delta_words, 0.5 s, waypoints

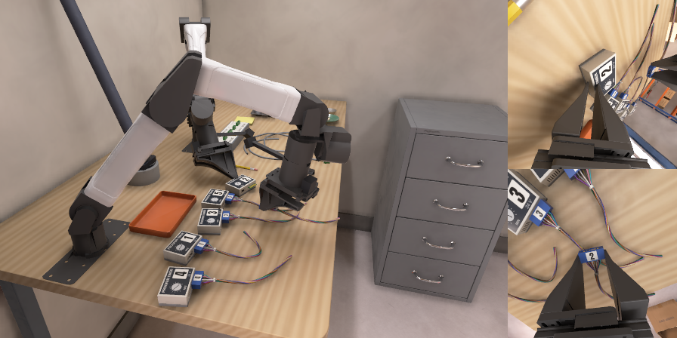R 37 428 671, -14 98 10, 60 0 80, 34. L -48 448 842, 31 75 -59, 28 -66 -70, 12. Camera 478, 1 45 89, 100 -1 0

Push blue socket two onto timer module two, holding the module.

R left 4 down 3 away 104 cw 2 close 10 L right 0 tipaway 0 close 1
